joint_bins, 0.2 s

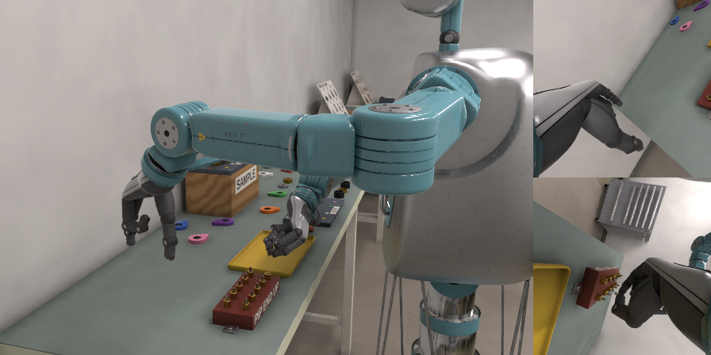R joints 51 20 -85 106 37 -26 -57, 379 136 81, 68 51 -53, -60 80 0, 0, tips 18 37 106, 19 53 108, 6 44 68. L joints 44 87 -40 102 91 -54 -6, 460 455 207, 0 0 -100, -95 32 0, 51, tips 15 -1 125, 15 -92 125, 6 -44 74. Torso joints 366. Base. Camera 30 1142 517, 32 -92 -25, -94 -33 0

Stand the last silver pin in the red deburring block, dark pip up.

174 119 67 103 171 203 96 0 128 128 128 128 128 128 128 128 128 128 128 128 128 128 128 128 136 128 128 128 128 128 128 128 128 128 128 128 128 128
